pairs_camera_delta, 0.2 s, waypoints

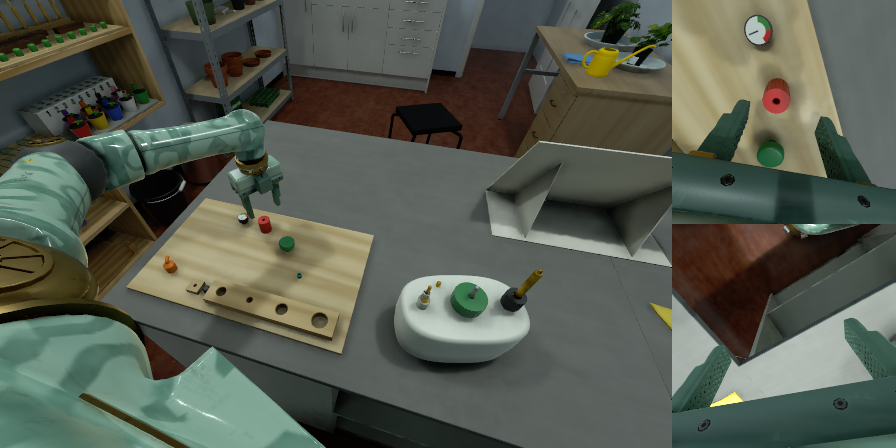R 369 319 261, 0 68 74, -82 -42 39, 110. L -183 -44 727, 0 68 73, 78 -46 43, 64. Base. Head 35 47. Camera 597, 0 -68 -74

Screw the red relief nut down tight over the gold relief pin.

R: position x=+0 y=+0 z=+0 | L: position x=-1 y=+5 z=+7 rotation rx=-0.1 ry=-0.9 rz=-1.0
